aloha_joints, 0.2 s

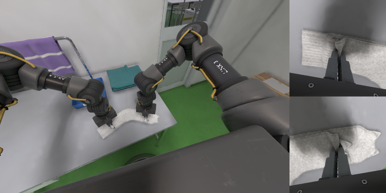R joints 99 9 -124 118 -57 -6 39, 402 -102 824, 0 0 -100, -40 -92 0, 4. L joints 99 12 -124 119 -60 -5 39, 404 130 824, -2 4 -100, 44 -90 -5, 4. Torso joints 711. Base. Head -15 52. Camera 123 -19 1400, 59 -16 -79, -26 -97 0
[1.723, 0.203, -2.160, 2.072, -1.043, -0.093, 0.676, 0.04, 1.730, 0.150, -2.163, 2.068, -0.995, -0.113, 0.673, 0.04, 0.711, 0.000, 0.000, 0.000, -0.261, 0.908]

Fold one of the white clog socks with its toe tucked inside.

[1.713, 0.235, -2.158, 2.093, -1.018, -0.136, 0.660, 0.00, 1.725, 0.151, -2.166, 2.065, -0.994, -0.118, 0.669, 0.06, 0.711, 0.000, 0.000, 0.000, -0.261, 0.908]
